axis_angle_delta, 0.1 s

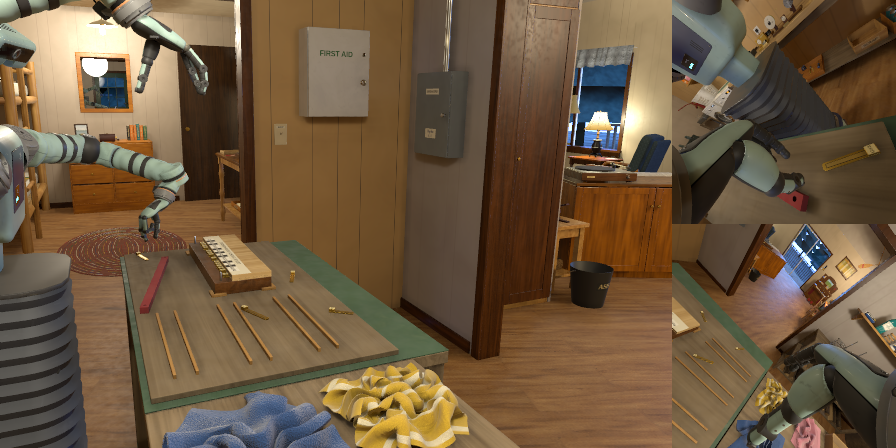R 379 -412 521, 0 0 -100, 100 0 0, 81, tips 13 -10 103, 18 89 104, 3 90 105. L 385 302 90, 0 1 -100, 78 62 1, 14, tips 13 -21 105, 13 -58 106, 6 -37 62. Base. Camera 256 -1380 506, 40 89 -23, 91 -40 1

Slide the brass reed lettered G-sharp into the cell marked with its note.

right position: 0.0 0.0 0.0
left position: -3.8 3.9 -2.0; rotation: -0.03 0.01 -1.00 15.0; gripper: 1.4; thumb: 0.0 0.0 0.0; index: -0.1 0.0 0.0; middle: 0.0 0.0 0.0
base: 0.0 0.0 0.0
